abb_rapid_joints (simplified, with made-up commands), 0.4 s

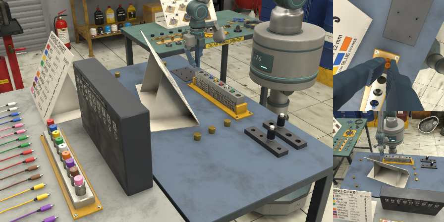R joints 6 38 115 -1 28 -95, 513 -52 102, -2 -1 -100, -100 0 2, 8. Torso joints 305. Base. Camera 1344 1219 726, -40 -77 -50, -88 48 -2
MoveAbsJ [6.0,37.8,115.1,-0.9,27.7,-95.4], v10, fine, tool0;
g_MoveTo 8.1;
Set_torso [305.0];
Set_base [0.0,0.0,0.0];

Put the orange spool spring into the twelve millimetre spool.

MoveAbsJ [-2.8,35.0,115.3,0.3,30.9,-87.6], v200, fine, tool0;
g_MoveTo 0.2;
Set_base [0.0,0.2,0.0];
